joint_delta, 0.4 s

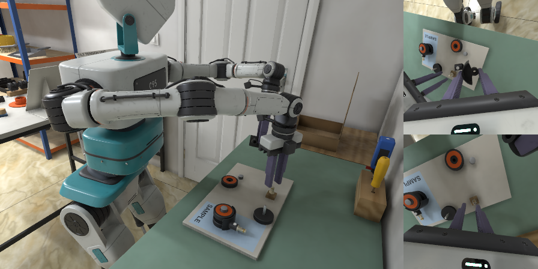R joints 100 -6 -113 51 -66 79 -85, 548 32 886, 0 1 -100, 69 73 0, 30. L joints 83 52 -74 95 103 -87 54, 482 198 943, -2 -36 -93, -20 91 -35, 46. Torso joints 324. Base. Camera 519 -705 1372, -26 87 -43, 95 30 4

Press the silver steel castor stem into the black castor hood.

R478469505459486500403500 L489510520476535478375490 B500500500
